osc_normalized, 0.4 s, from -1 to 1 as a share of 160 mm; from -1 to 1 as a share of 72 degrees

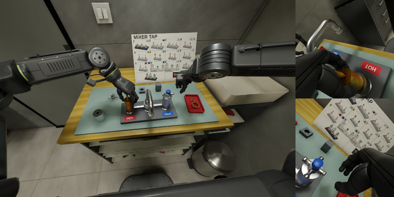R 448 -189 143, 0 0 -100, 100 -1 0, 20, tips 13 23 105, 20 56 105, 5 56 105, -8 34 55, -18 33 50. L 437 52 98, 0 1 -100, 43 90 1, 36, tips 14 -15 105, 20 -64 105, 5 -64 105, -8 -35 49, -18 -34 44. Base. Head -6 48. Camera 133 -9 445, 66 -7 -74, -10 -99 0

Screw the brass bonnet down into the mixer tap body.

[-0.001, 0.003, 0.001, 0.000, 0.000, 0.000, 0.50, 0.000, 0.000, 0.000, 0.000, 0.000, 0.000, 0.000, 0.000, 0.000, 0.000, 0.000, 0.000, 0.000, 0.000, 0.000, -0.002, 0.006, 0.006, -0.003, -0.004, 0.609, -0.02, -0.005, -0.006, 0.000, 0.000, 0.000, 0.000, 0.000, 0.000, 0.000, 0.001, 0.001, 0.025, -0.001, 0.004, 0.031, 0.000, 0.000, 0.000, 0.000, 0.000]
